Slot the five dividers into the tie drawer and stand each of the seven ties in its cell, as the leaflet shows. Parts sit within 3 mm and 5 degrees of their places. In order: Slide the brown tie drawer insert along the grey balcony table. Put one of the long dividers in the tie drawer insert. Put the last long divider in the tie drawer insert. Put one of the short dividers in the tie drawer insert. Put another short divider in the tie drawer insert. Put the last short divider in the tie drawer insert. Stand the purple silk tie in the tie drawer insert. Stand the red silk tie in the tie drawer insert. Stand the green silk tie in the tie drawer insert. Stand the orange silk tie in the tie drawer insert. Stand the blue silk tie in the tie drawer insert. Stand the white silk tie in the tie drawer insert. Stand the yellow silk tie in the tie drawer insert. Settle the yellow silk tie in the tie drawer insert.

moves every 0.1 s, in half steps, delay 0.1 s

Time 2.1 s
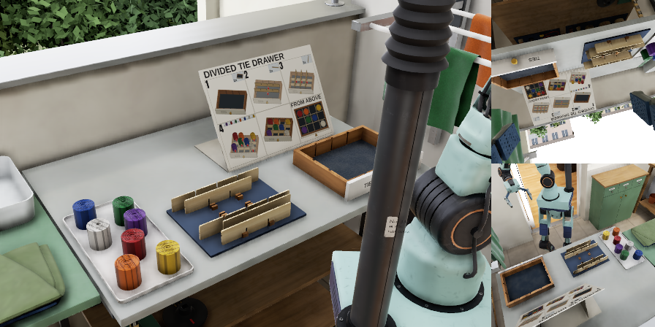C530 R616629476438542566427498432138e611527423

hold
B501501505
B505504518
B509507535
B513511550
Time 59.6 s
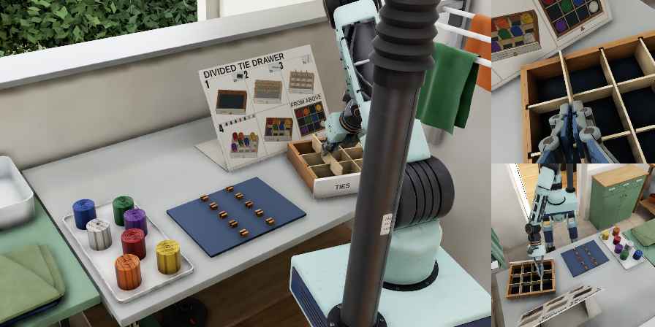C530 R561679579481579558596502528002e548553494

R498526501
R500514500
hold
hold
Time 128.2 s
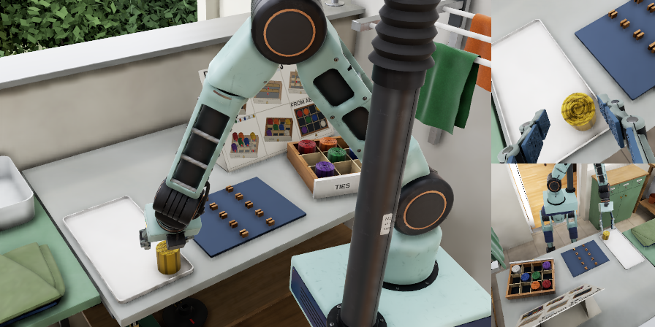C530 R463672471480578560595501530068e516540418

R501512513
R501526522
R499534519
R501532509e471526486
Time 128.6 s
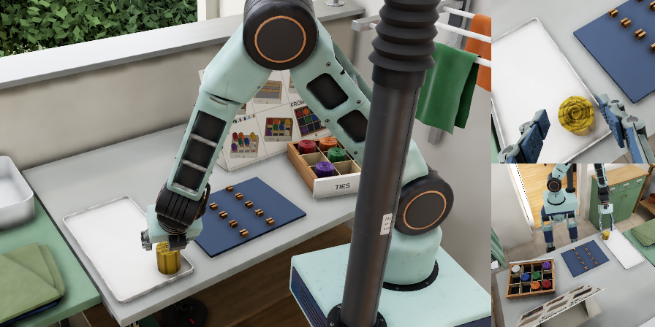C530 R463676474480578560595501530068e513542418

R501520502e483516487
Re495506496
hold
hold
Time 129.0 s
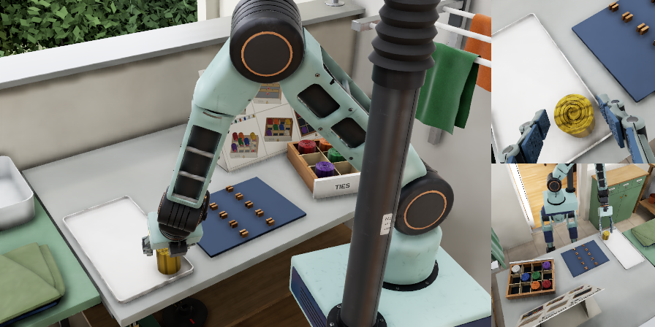C530 R463680475480578560595501530068e509545416

R500500500499500498475
hold
hold
hold
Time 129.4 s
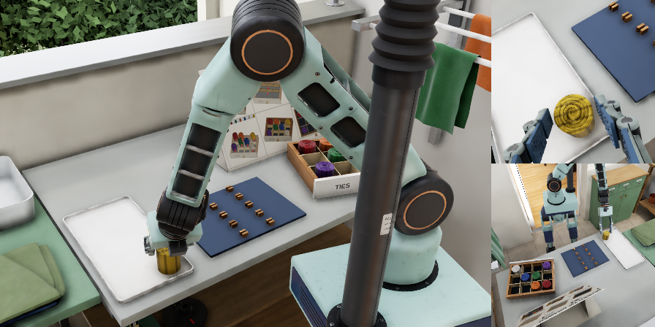C530 R464680475481578559596501530054e509545417

hold
hold
R501496502
R505474504
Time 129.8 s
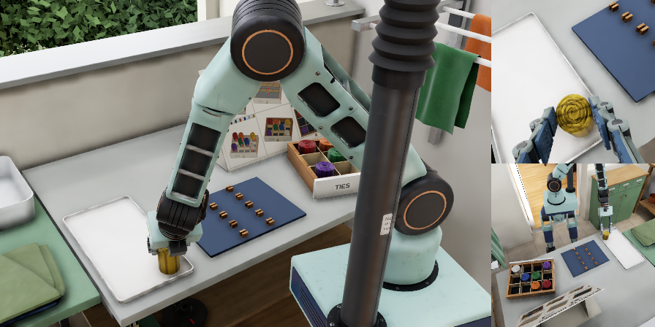C530 R464679475481578559595501530046e510545417

R510448510500502500496
R527434526500508500500
R542434545500512500500
R554444561500512500500
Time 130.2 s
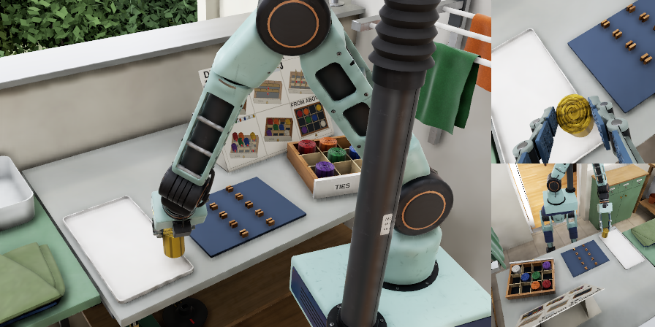C530 R468668479483578560596501526045e518538421

R559454570502512499500e547472526
R562472580502514499500
R564488588502516499500
R563496590502514499500
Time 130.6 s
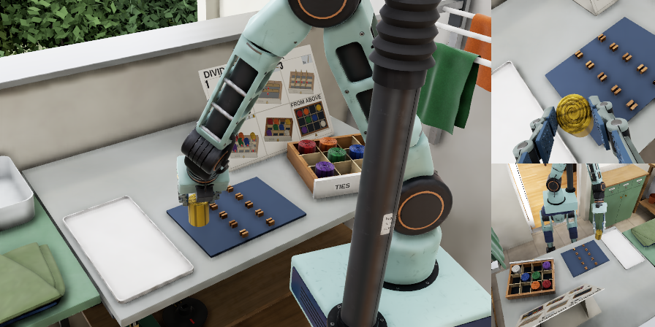C530 R481660495489578561599501517045e529531428

R564498592500514500500
R564498592500514500500
R563500590502514499500e489508525
R564500592502514499500e485510527
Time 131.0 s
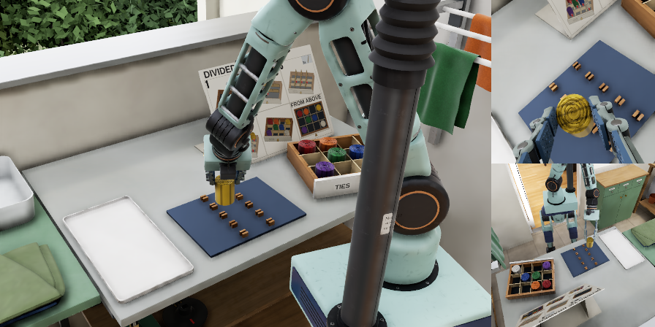C530 R494660515495579562600501506045e529531435

R563498590503512501500e487510533
R565498594502514499500e485512538
R563498590500514500500e484516541
R562498591500514500500
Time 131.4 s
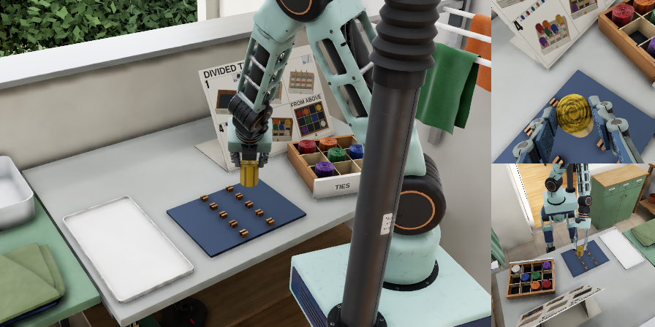C530 R508660535502578562600500496045e526534442

R561496590502512499500
R564496592502514499500
R562498589501514502500
R566498591501514502500
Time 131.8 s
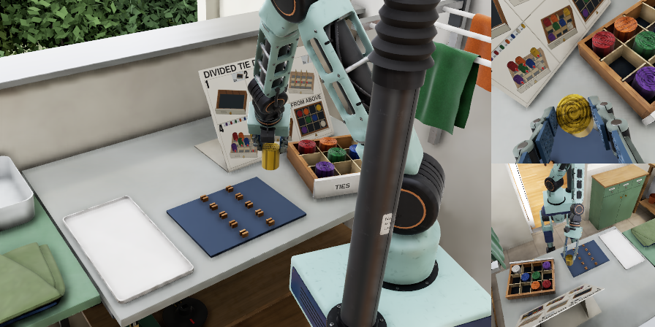C530 R522660555509578562599500486045e525537455

R566496591500512500500
R568496586500512500500
R575498582502514499500
R575498570502520499500e531520554
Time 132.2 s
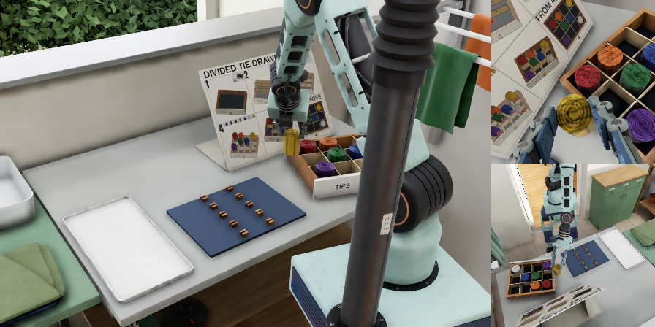C530 R537660574515579560597500475045e534540472

R573496562503526501500e528522549
R573498555501532502500e524524546
R572500549500536500500
R572500542502536499500
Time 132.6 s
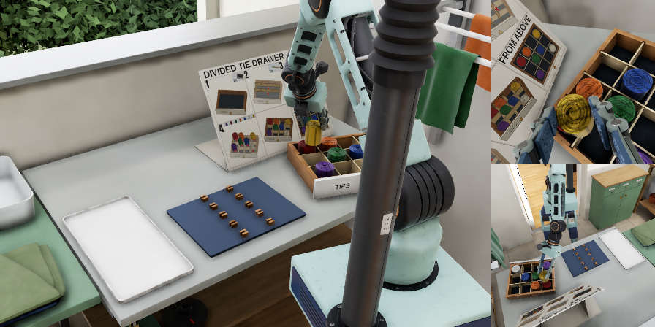C530 R553660587527579556589501455045e541545483

R575500538502536499500
R576498537502538499500
R578498536500538500500
R578500536500536500500e518542543
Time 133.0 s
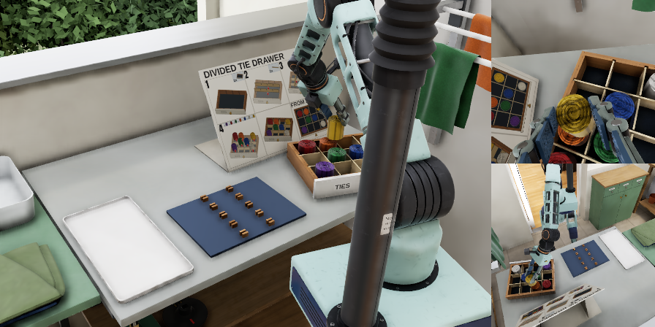C530 R569660596543578545573500431045e546552493

R580500535502536499500
R580500535502538499500
R574502533502536499500
R559514526502528499500e533556541
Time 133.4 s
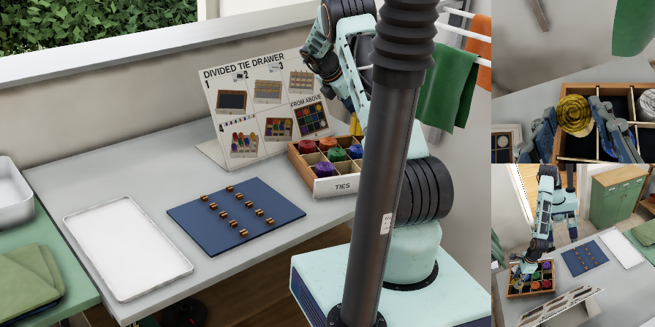C530 R587660603553579531551500414045e551562503

R543524519502520499500
R524516509502510499500
hold
hold
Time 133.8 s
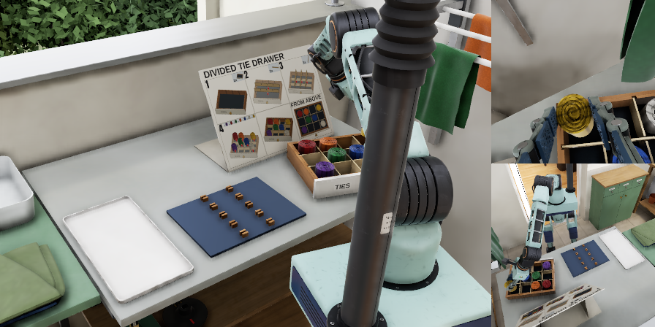C530 R595663607557578524539500408045e557573510

R500500500
R500504500
R499520498498500501500
R498536497498500504500
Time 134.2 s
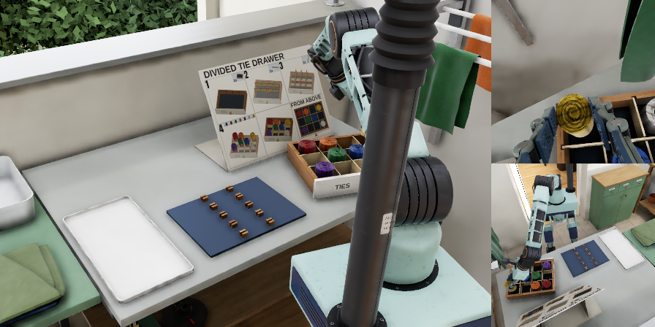C530 R594664607557578524539500408045e556573510

R499546498e516520512
R500544500
R500542500
R498536501
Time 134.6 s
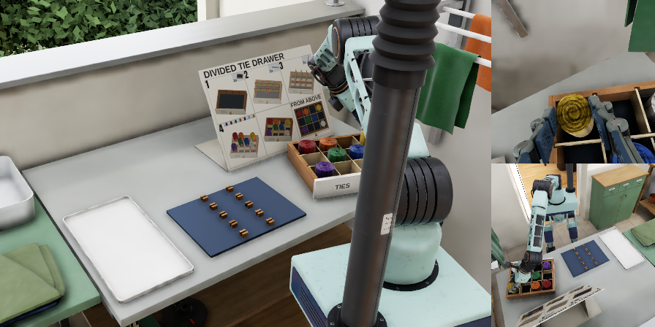C530 R594674606556579524539500408045e559577512

R500528500
R500516500
R500508500
hold
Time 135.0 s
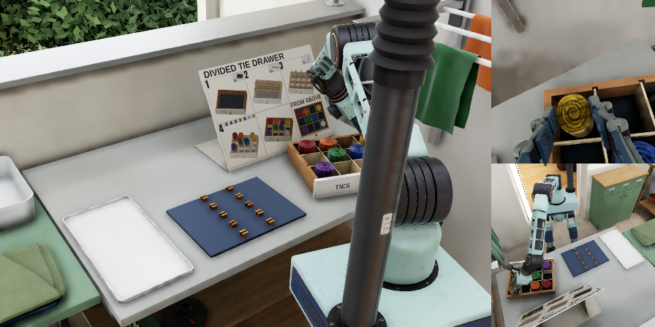C530 R594679606556579524539500408045e558580513

hold
R497502499
R493502500
hold
hold
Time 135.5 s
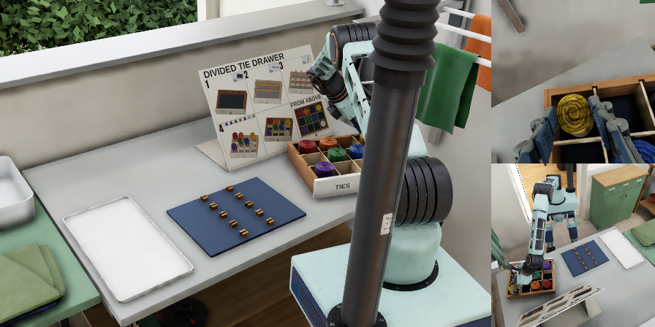C530 R594679606556579524539500408045e558580513

hold
R500502500498500501527
hold
hold
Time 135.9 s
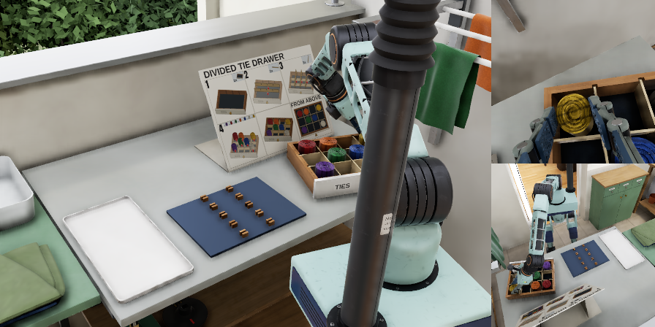C530 R593679606556579523539500408049e558581513

hold
hold
hold
R500484500
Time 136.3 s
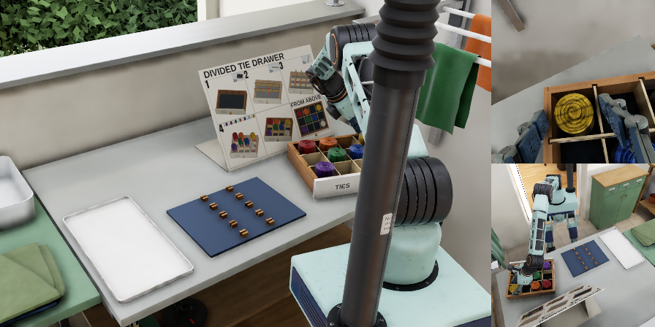C530 R593679606556579523539499408072e558581514

R497456499
R484436493
R466430485
R449436479
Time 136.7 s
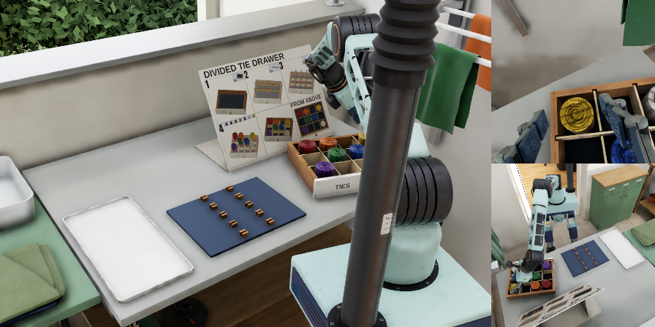C530 R591669605556579524539500408072e558576511

R438440476e465458472
R437448474
R446456478
R463470484
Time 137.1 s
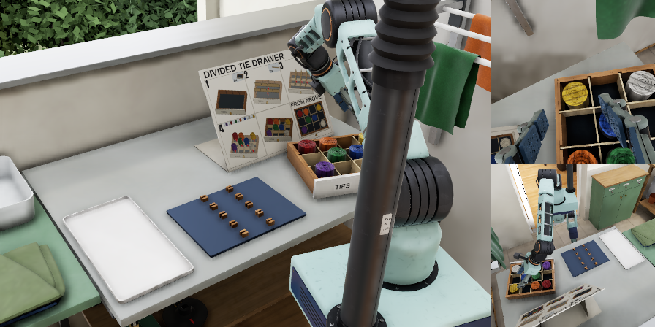C530 R578657600556579524539500408072e552566505

R484488493
hold
R501502502
hold
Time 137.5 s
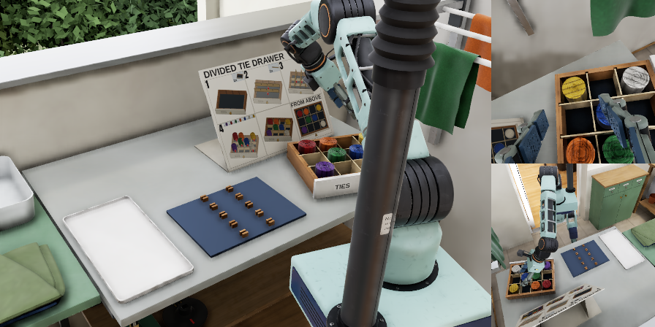C530 R575654599556579523539499408072e550563503

R509508504
R530524513
R551540521
R561550525
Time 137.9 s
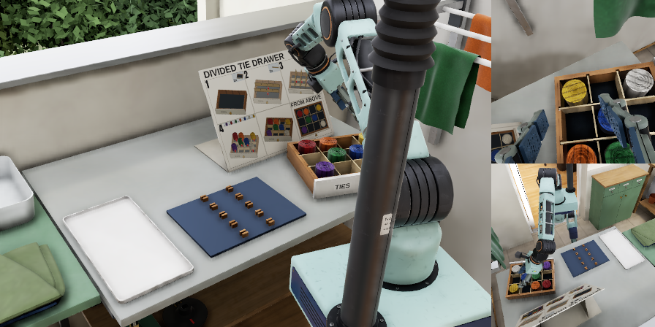C530 R579657601556579523539499408072e552565505

R561552525
R554554522
R539554517
R521554509e502534515
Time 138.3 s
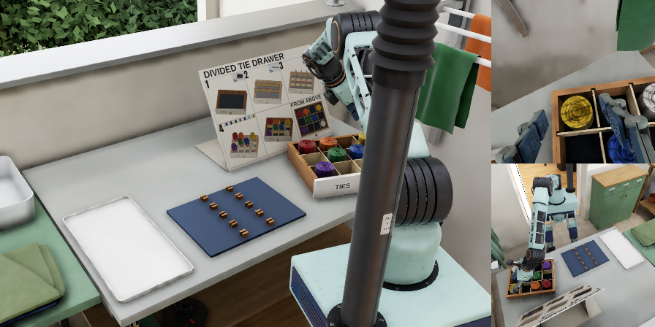C530 R591669606556580523539499408072e558574511

R509546504
R501536502
R500522500
R499510498
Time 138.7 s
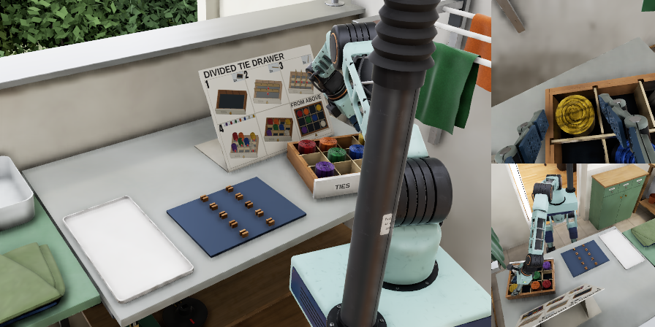C530 R593678607556579523539499408072e558580513

hold
R500500500
hold
R500500500500500500471
hold
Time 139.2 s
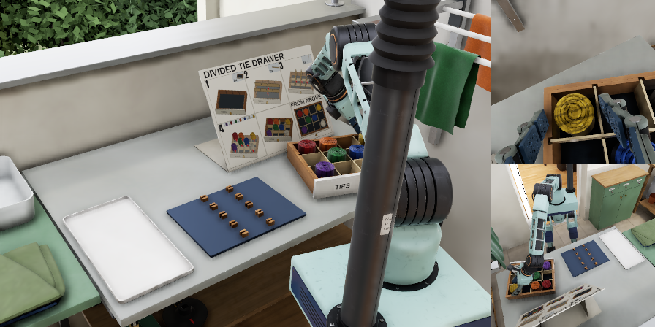C530 R593679606556579523539499408072e558581513

hold
hold
hold
hold
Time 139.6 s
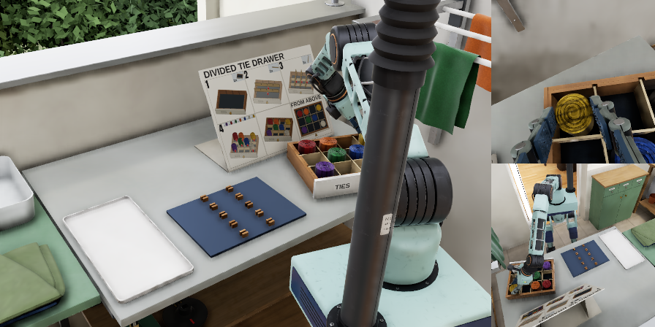C530 R593679606556579523539499408047e558581513

R503500501
R504496502
R504496502500500500496
R503502501
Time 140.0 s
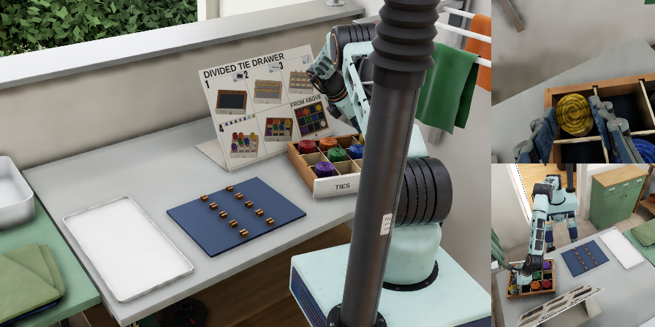C530 R594678607556579523539500408046e558581513

R503506501
hold
R500502500
hold
hold
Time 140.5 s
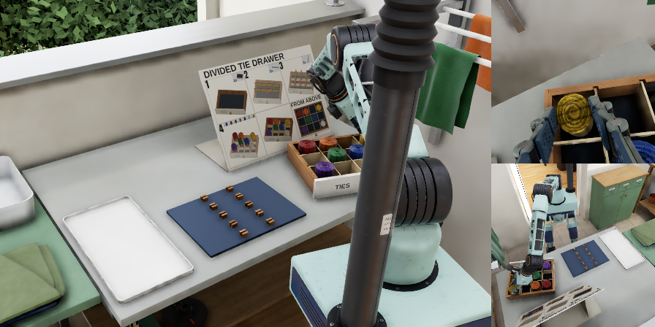C530 R594679607556579523539500408045e559581514

hold
hold
R500502500500500500527
hold
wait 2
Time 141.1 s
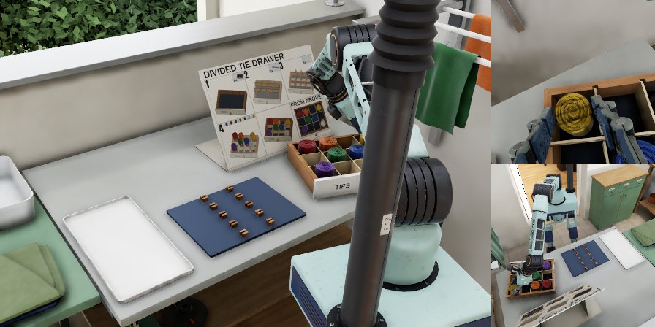C530 R594679607556579523539500408057e558581514

hold
hold
R500484500
R500454500
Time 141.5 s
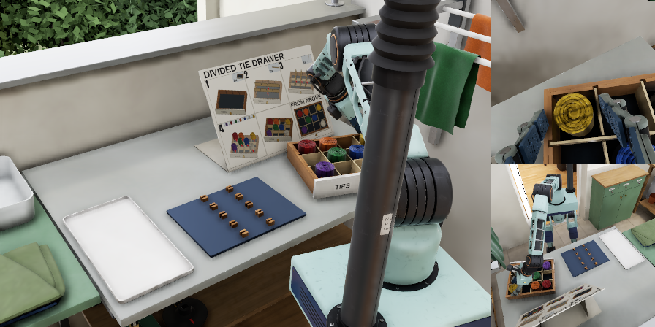C530 R594679607556579523539499408072e559581514

R488432495
R470430487
R449436479e473454474
R437442474e466458473
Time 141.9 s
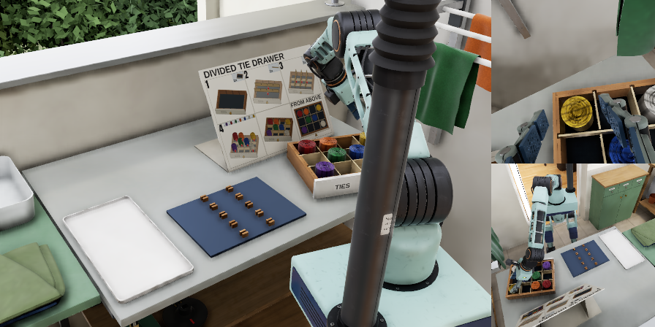C530 R590665605556579524539500408072e558573510

R434450473e467464475
R443460477
R462472485
R484488493
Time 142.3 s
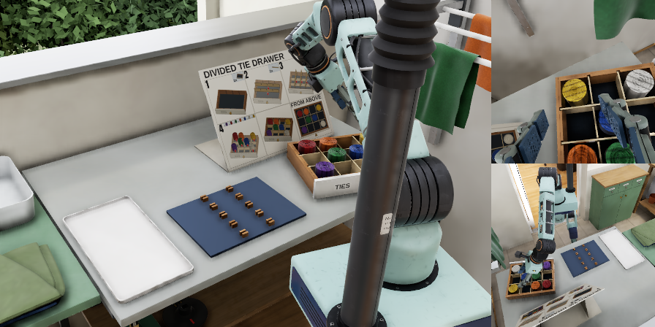C530 R576655600556579524539500408072e551565504

hold
hold
R500500500
hold
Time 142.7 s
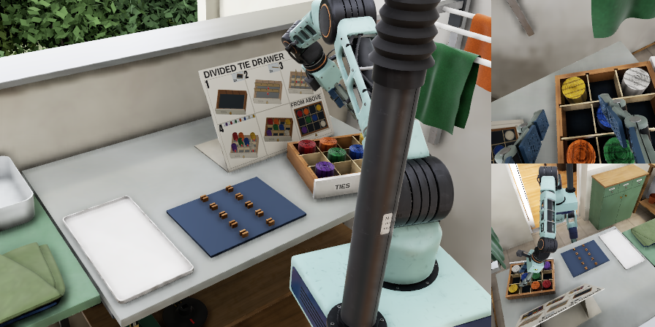C530 R576654599556579523539499408072e551564504

hold
hold
hold
hold
